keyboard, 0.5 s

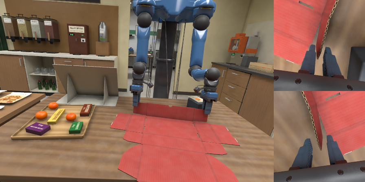R 17 359 820, -2 99 -13, -33 -12 -94, 34. L 434 359 758, -2 99 -12, -5 12 99, 20. Base. Camera 424, 2 32 95, 100 -6 0

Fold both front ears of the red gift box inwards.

R> f5 x34 L> f4 x20
